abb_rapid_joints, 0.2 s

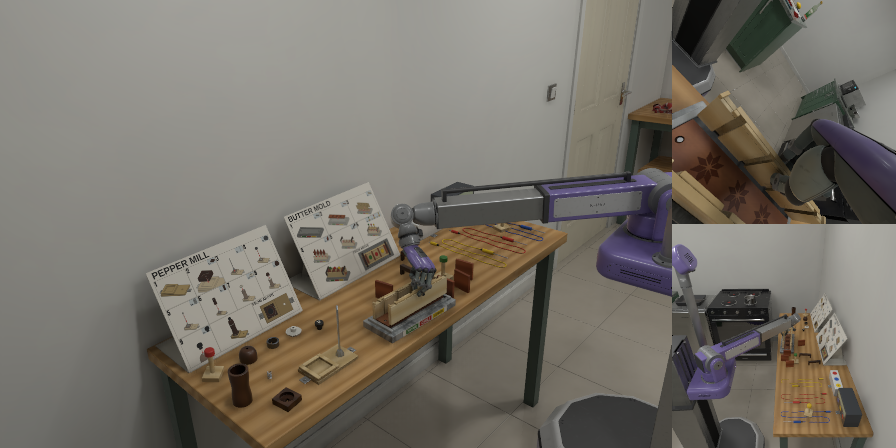R joints -43 88 294 37 -100 -135, 515 584 968, 5 30 -95, -100 9 -2, 7, tips 15 37 123, 21 59 122, 4 59 123, -8 31 78, -18 32 71. Torso joints 699. Base. Camera -353 1833 1865, 63 -66 -40, -74 -67 -5
MoveAbsJ [-42.9,87.7,294.2,37.3,-100.3,-135.3], vmax, fine, tool0;
g_MoveTo 7.3;
Set_thumb [15.4,36.9,122.7];
Set_index [20.6,59.2,122.1];
Set_middle [3.9,59.2,122.8];
Set_ring [-8.3,31.3,77.9];
Set_little [-18.4,31.8,70.5];
Set_torso [698.9];
Set_base [0.0,0.0,0.0];

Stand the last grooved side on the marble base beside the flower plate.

MoveAbsJ [-42.8,87.4,295.2,37.6,-100.4,-136.0], vmax, fine, tool0;
g_MoveTo 0.0;
Set_thumb [16.6,50.8,117.3];
Set_index [20.3,52.7,120.8];
Set_middle [4.2,53.9,120.6];
Set_ring [-8.3,31.1,77.4];
Set_little [-18.1,32.0,71.0];
Set_base [0.0,0.1,0.0];
